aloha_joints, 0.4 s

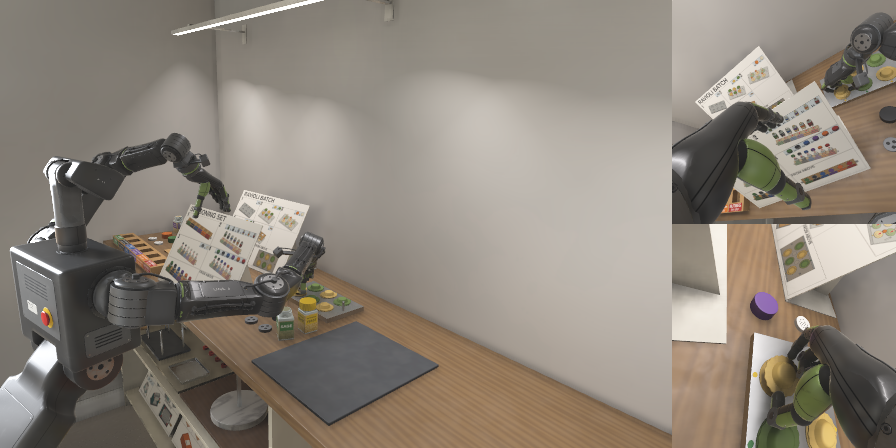R joints 80 27 -63 53 88 -70 -32, 656 -165 29, 0 0 -100, 61 80 0, 30, tips 16 16 108, 16 78 108, 6 45 65, -10 42 58, -22 42 52. L joints 133 14 -85 89 96 -97 75, 427 -12 317, 0 0 -100, -100 0 0, 96, tips 15 12 123, 21 -106 124, 4 -106 125, -13 -107 122, -28 -104 102. Torso joints 334. Base. Camera -457 -1135 645, 78 58 -25, 60 -80 3
[2.329, 0.253, -1.484, 1.550, 1.677, -1.688, 1.309, 1.00, 0.015, 0.012, 0.123, 0.021, -0.106, 0.124, 0.004, -0.106, 0.125, -0.013, -0.107, 0.122, -0.028, -0.104, 0.102, 1.398, 0.471, -1.102, 0.930, 1.544, -1.223, -0.560, 0.32, 0.016, 0.016, 0.108, 0.016, 0.078, 0.108, 0.006, 0.045, 0.065, -0.010, 0.042, 0.058, -0.022, 0.042, 0.052, 0.334, 0.000, 0.000, 0.000]

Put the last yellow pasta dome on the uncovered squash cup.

[2.329, 0.253, -1.484, 1.550, 1.677, -1.688, 1.309, 1.00, 0.015, 0.012, 0.123, 0.021, -0.106, 0.124, 0.004, -0.106, 0.125, -0.013, -0.107, 0.122, -0.028, -0.104, 0.102, 1.376, 0.482, -1.102, 0.959, 1.533, -1.201, -0.545, 0.16, 0.016, 0.018, 0.108, 0.016, 0.075, 0.108, 0.006, 0.044, 0.065, -0.010, 0.042, 0.057, -0.022, 0.042, 0.052, 0.334, 0.000, 0.000, 0.000]
